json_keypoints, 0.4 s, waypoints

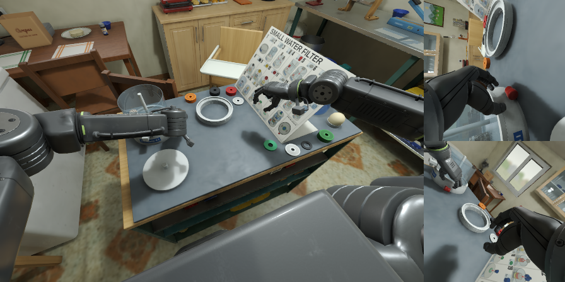R 459 -353 159, 28 13 -95, 87 39 31, 31, tips 13 17 104, 20 61 105, 5 61 105, -8 34 55, -17 33 50. L 562 -46 67, 41 41 -82, -70 71 0, 38, tips 13 -14 104, 20 -65 105, 5 -64 105, -8 -34 56, -18 -33 50. Base. Head -22 54. Camera 121 -29 533, 55 -22 -81, -37 -93 0
{"right": {"points": [424.6, -368.0, 272.9, 436.6, -362.4, 150.9, 480.6, -342.7, 166.8], "thumb": [12.6, 17.4, 104.3], "index": [20.1, 60.6, 104.8], "middle": [5.1, 61.0, 104.9], "ring": [-8.1, 33.7, 55.2], "little": [-17.5, 32.6, 50.1]}, "left": {"points": [513.3, -95.0, 165.3, 542.1, -25.8, 67.2, 582.8, -67.0, 67.2], "thumb": [12.7, -14.0, 104.5], "index": [20.0, -64.9, 105.5], "middle": [4.9, -64.1, 105.3], "ring": [-8.4, -34.1, 55.6], "little": [-18.2, -33.1, 49.6]}, "base": [0.0, 0.0, 0.000], "head": [-0.379, 0.937]}

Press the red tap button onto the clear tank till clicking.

{"right": {"points": [424.9, -367.4, 272.8, 436.9, -361.8, 150.9, 481.0, -342.0, 166.7], "thumb": [12.6, 17.0, 104.3], "index": [20.4, 60.7, 104.9], "middle": [5.1, 61.6, 105.0], "ring": [-8.1, 33.7, 55.3], "little": [-17.3, 32.6, 50.2]}, "left": {"points": [513.2, -94.4, 133.6, 546.7, -30.5, 35.2, 578.1, -62.3, 35.3], "thumb": [12.8, -20.0, 104.5], "index": [20.0, -56.0, 105.4], "middle": [4.9, -56.2, 105.3], "ring": [-8.6, -34.0, 55.0], "little": [-18.0, -33.1, 49.6]}, "base": [0.3, 0.0, 0.000]}
